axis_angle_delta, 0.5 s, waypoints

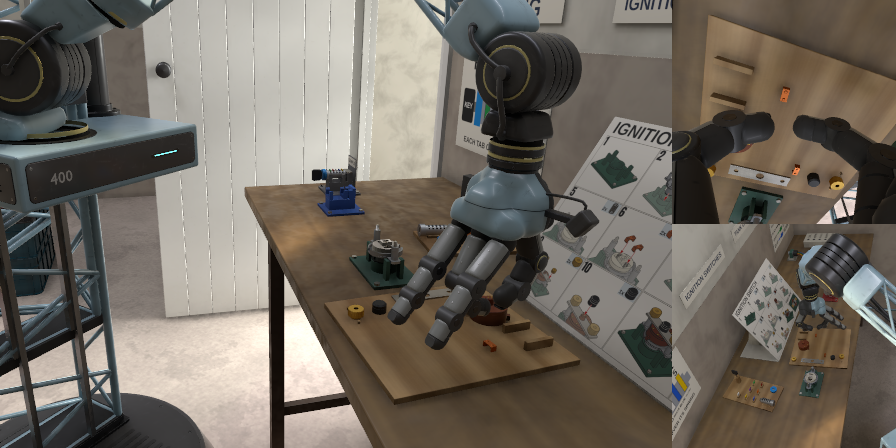R 774 71 63, -2 0 -100, -44 -90 1, 16, tips 0 -21 158, 30 124 157, 0 18 161, -30 124 158. Camera 887 -555 376, -44 83 -33, 88 48 3

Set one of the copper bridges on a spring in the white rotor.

position: 0.6 -0.1 -0.2; rotation: 0.02 0.00 1.00 43.5; gripper: 1.6; thumb: 0.0 0.0 0.0; index: 0.0 0.0 0.0; middle: 0.0 0.0 -0.1; ring: 0.0 0.1 -0.1
